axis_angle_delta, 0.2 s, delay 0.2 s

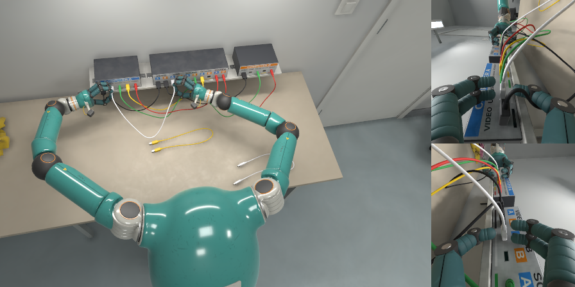R 660 12 192, 45 89 6, -2 -6 100, 22, tips 0 -20 129, 12 19 131, -12 19 130. L 658 264 193, 29 -96 -4, 1 4 -100, 25, tips 0 23 129, 12 -19 131, -12 -19 131. Base. Camera -191 109 1347, 42 -17 -89, -19 -98 10

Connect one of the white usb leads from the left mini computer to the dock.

right position: -1.4 -0.2 0.0; rotation: -0.39 -0.05 0.92 0.6; gripper: 2.2; thumb: 0.0 0.0 0.0; index: 0.0 0.0 0.0; middle: 0.0 0.0 0.0
left position: -1.3 0.1 0.0; gripper: 2.2; thumb: 0.0 -0.3 0.0; index: 0.0 0.0 0.0; middle: 0.0 0.0 0.0
base: 0.0 0.0 0.0
